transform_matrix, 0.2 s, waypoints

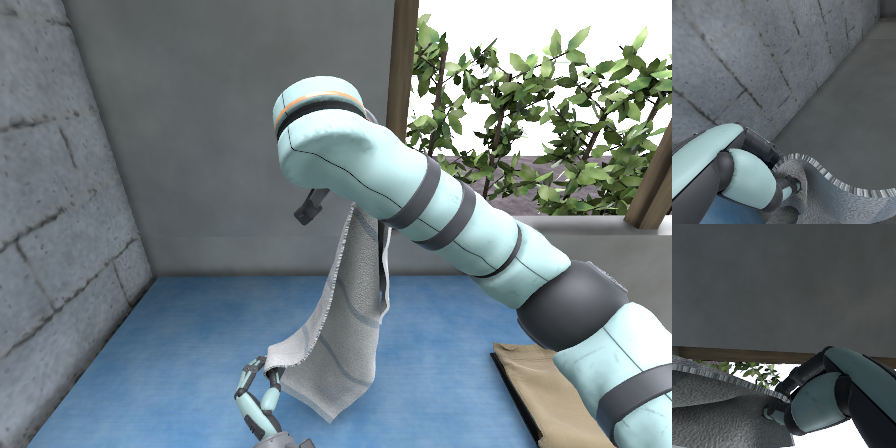R 548 -62 1366, 50 -65 -57, 86 33 39, 0, tips 16 33 104, 17 44 105, 3 38 105. L 489 116 1023, 96 -22 19, -16 -94 -29, 0, tips 14 -37 102, 18 -44 105, 7 -46 104. Base. Head 0 26. Camera 107 0 1500, 88 0 -47, 0 -100 0
right matrix: 0.066 0.861 0.504 0.548 0.690 0.325 -0.647 -0.062 -0.721 0.391 -0.573 1.366; gripper: 0.000; thumb: 0.016 0.033 0.104; index: 0.017 0.044 0.105; middle: 0.003 0.038 0.105
left matrix: -0.240 -0.157 0.958 0.489 -0.247 -0.945 -0.217 0.116 0.939 -0.288 0.188 1.023; gripper: 0.000; thumb: 0.014 -0.037 0.102; index: 0.018 -0.044 0.105; middle: 0.007 -0.046 0.104
base: 0.000 0.000 0.000
head: 0.002 0.449

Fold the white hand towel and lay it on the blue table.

right matrix: 0.072 0.852 0.519 0.546 0.715 0.319 -0.622 -0.067 -0.695 0.416 -0.586 1.364; thumb: 0.020 0.072 0.078; index: 0.016 0.019 0.089; middle: 0.005 0.025 0.096
left matrix: -0.272 -0.178 0.946 0.490 -0.312 -0.913 -0.262 0.118 0.910 -0.366 0.193 1.029; thumb: 0.019 -0.070 0.080; index: 0.016 -0.019 0.090; middle: 0.004 -0.034 0.098
